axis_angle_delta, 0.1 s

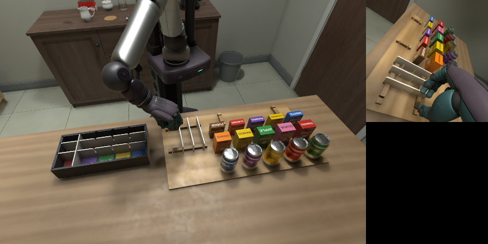R 488 -257 118, 0 0 -100, 51 86 0, 18, tips 14 30 124, 24 64 126, 7 63 126, -10 40 66, -21 39 59. Base. Camera 905 -419 623, -59 31 -74, 49 87 -3

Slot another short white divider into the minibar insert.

position: 1.4 3.6 -2.5; rotation: -0.01 -0.01 1.00 10.5; gripper: 1.9; thumb: 0.0 0.0 0.0; index: 0.0 0.0 0.0; middle: 0.0 0.1 0.0; ring: 0.0 0.1 -0.1; little: 0.0 0.0 -0.1
